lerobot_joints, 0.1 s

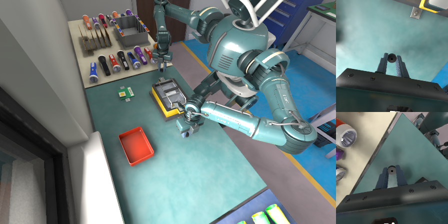R joints 96 64 -101 135 -92 85 -158, 321 -224 45, 0 -1 -100, -76 65 0, 21. L joints 100 57 -105 115 92 -82 148, 409 237 45, 0 0 -100, -100 0 0, 23. Torso joints 247. Base. Camera 677 506 690, -30 -52 -80, -90 44 5
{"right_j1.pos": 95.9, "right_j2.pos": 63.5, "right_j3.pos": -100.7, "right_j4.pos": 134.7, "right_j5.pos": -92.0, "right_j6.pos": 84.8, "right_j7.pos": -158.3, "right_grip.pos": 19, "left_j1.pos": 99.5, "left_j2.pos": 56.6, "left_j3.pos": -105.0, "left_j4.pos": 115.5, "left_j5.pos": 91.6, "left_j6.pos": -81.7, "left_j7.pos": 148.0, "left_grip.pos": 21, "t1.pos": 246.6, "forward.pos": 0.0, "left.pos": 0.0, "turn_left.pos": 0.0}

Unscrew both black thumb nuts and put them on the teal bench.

{"right_j1.pos": 92.7, "right_j2.pos": 63.3, "right_j3.pos": -102.8, "right_j4.pos": 134.2, "right_j5.pos": -96.6, "right_j6.pos": 82.1, "right_j7.pos": -158.1, "right_grip.pos": 0, "left_j1.pos": 97.9, "left_j2.pos": 56.2, "left_j3.pos": -107.7, "left_j4.pos": 115.2, "left_j5.pos": 88.9, "left_j6.pos": -78.2, "left_j7.pos": 148.4, "left_grip.pos": 0, "t1.pos": 246.6, "forward.pos": -0.2, "left.pos": -0.2, "turn_left.pos": 0.0}
